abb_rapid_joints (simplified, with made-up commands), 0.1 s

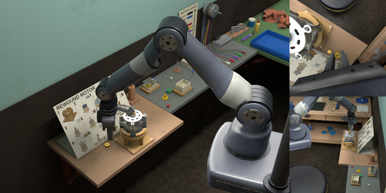R joints -5 56 76 1 47 -17, 573 50 115, 1 1 -100, -38 93 1, 19. Torso joints 495. Base. Camera 54 1064 1189, 27 -74 -62, -94 -34 -1
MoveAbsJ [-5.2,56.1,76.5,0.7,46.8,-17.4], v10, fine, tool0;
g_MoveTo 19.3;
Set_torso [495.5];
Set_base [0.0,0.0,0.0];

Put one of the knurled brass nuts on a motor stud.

MoveAbsJ [-3.8,53.0,76.8,0.8,49.9,-27.8], v200, fine, tool0;
g_MoveTo 9.5;
Set_base [0.0,0.1,0.0];
